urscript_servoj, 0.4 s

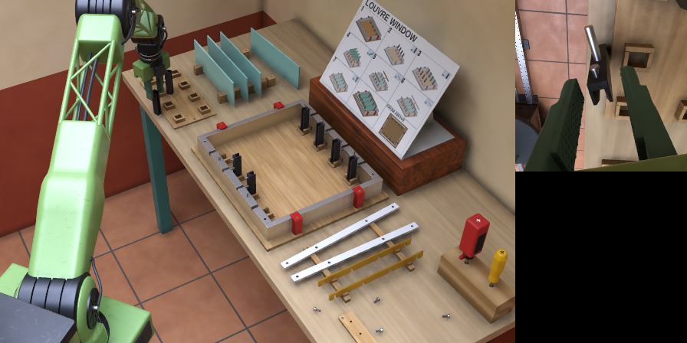R joints -19 63 70 0 47 -52, 1009 327 64, -1 0 -100, 94 -33 -1, 34. Torso joints 749. Base. Camera -578 -700 1493, 67 28 -69, 39 -92 -1
servoj([-0.3316, 1.1039, 1.2180, 0.0025, 0.8244, -0.9056])
rq_move(171)
set_torso([0.749])
set_base([0.000, 0.000, 0.0000])

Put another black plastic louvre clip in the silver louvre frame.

servoj([-0.3316, 1.1232, 1.2158, 0.0026, 0.8062, -0.9034])
rq_move(255)
